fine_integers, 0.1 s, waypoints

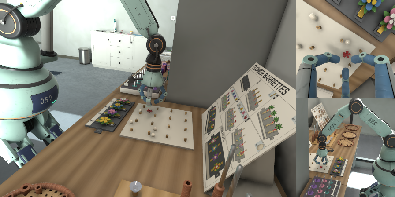R 490 96 48, 0 0 -100, -5 100 0, 31, tips 0 -24 132, 20 11 132, -20 11 132. Base. Camera 626 -591 383, -19 89 -41, 97 25 8
48993,9559,4754,-855,31358,19,3053,0,-2354,13231,2002,1135,13226,-2020,1150,13217,0,0,0

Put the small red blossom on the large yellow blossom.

48993,9559,3254,-852,31353,19,2975,0,-2409,13227,2009,1145,13219,-2026,1160,13210,-18,24,0
